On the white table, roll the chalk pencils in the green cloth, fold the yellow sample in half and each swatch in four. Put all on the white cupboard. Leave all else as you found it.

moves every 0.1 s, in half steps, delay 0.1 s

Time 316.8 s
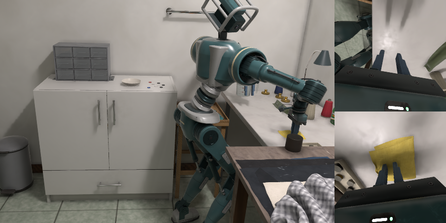C520 R669664614501600500495500600016e648585546 L633642721502598479600499507033e582583785

R499502508 L459496563512500503500
R498502504 L466498552512500501497
L474500539514500500500
L485500526512500503500
L493498513
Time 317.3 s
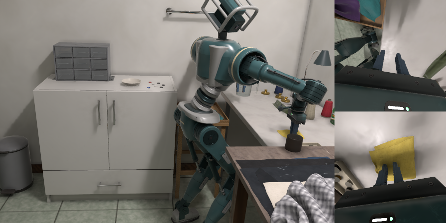C520 R669664615501600500495500600016e649585547 L624642736501600491600499507030e567580788

hold
L500500500502500500500
hold
hold
R500496500
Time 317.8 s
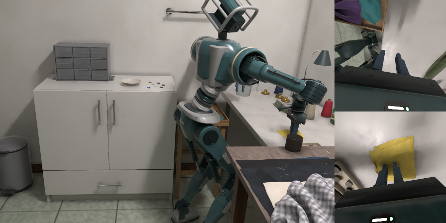C520 R669664615501600500495500600016e649585547 L623641737501600493600500508030e566579788

R500490498500498500500
R502488496
R501488492500498500500
R501492488
R502496486
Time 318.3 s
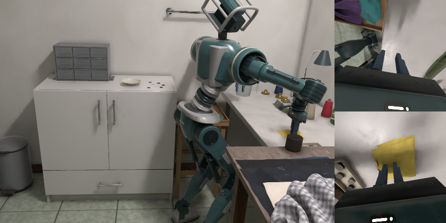C520 R669662614501600500493500600016e648584546 L623641737501600493600500508030e566579788

R502500480
R501500476500500500503
R501500478
R502502482
R503504488
